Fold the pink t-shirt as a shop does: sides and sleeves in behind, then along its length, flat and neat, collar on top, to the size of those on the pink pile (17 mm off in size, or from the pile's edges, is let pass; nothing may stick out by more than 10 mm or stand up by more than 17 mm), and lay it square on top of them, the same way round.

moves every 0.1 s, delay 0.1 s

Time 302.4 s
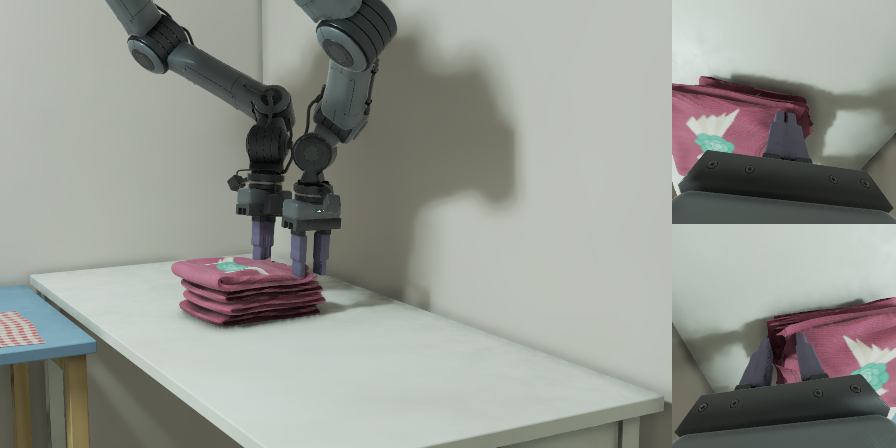C508 R486590709494600502417497444034e506485643 L463588736494599489582511556003e410487778

R502501502 L502500501
R502500502 L502500501
R503500501 L502499501
L502499501
R502500501 L502499501
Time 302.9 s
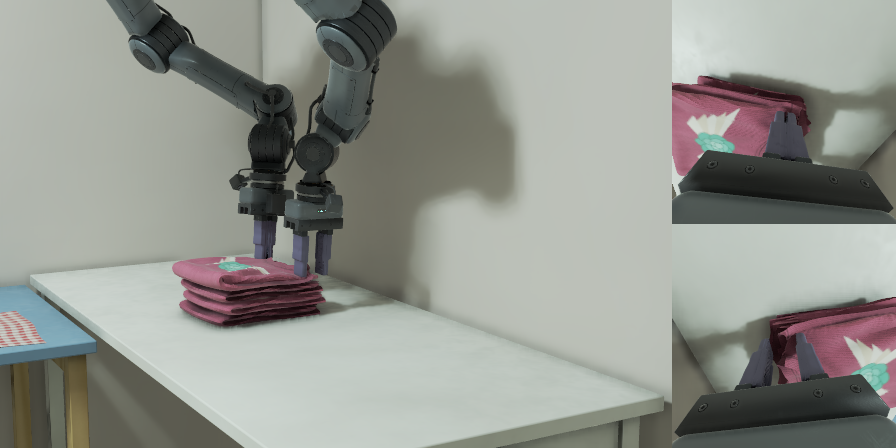C508 R487590709494600502417496444034e506485644 L464588737494599489582511556003e410487778

hold
hold
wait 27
R501499500
R501498501
R502496501
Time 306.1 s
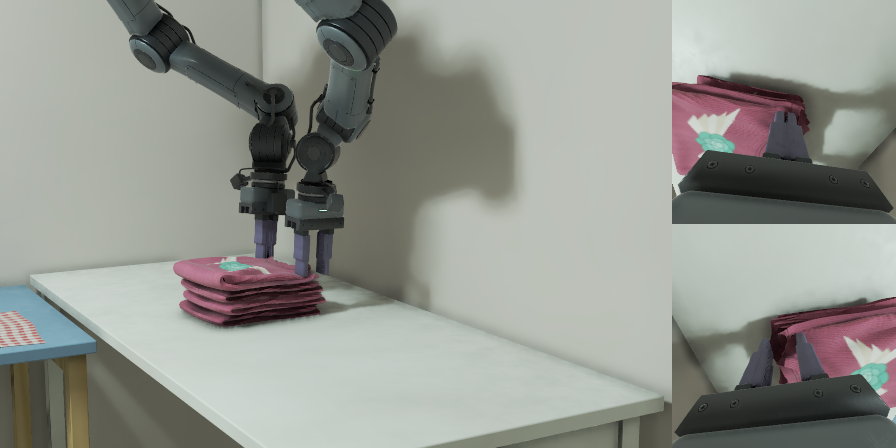C508 R487590710494600502417497444034e506485644 L464588737494599489582511556003e410486778

R501495501
R502494501
R501493501
R501492501499500502500
R501492500497500504500
